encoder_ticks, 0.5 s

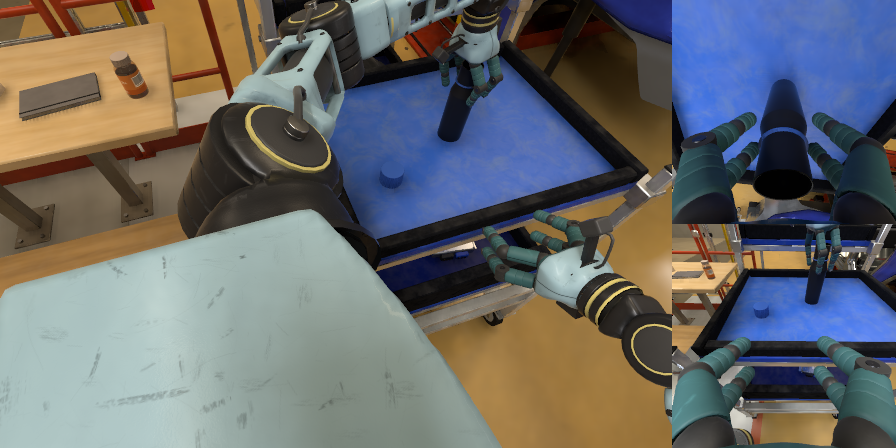R joints 60 8 -83 86 84 -30 61, 411 242 1079, 1 89 -45, 100 0 2, 68, tips 18 -42 131, 19 42 131, -19 42 131, -19 -42 131. L joints 57 66 -44 60 -109 86 90, 520 581 1076, 17 4 -98, -21 98 0, 57, tips 19 37 130, 19 -36 131, -19 -34 131, -19 34 131. Torso joints 837. Camera 76 70 1524, 17 52 -84, 95 -31 0
2731,2138,1107,3029,3008,1704,2744,68,18,-42,131,19,42,131,-19,42,131,-19,-42,131,2692,2798,1552,2728,807,3027,3069,57,19,37,130,19,-36,131,-19,-34,131,-19,34,131,837

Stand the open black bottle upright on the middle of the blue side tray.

2731,2139,1107,3030,3008,1704,2745,68,18,-42,131,19,42,131,-19,42,131,-19,-42,131,2708,2802,1555,2734,804,3047,3071,60,19,39,131,19,-38,131,-19,-39,131,-19,38,130,838
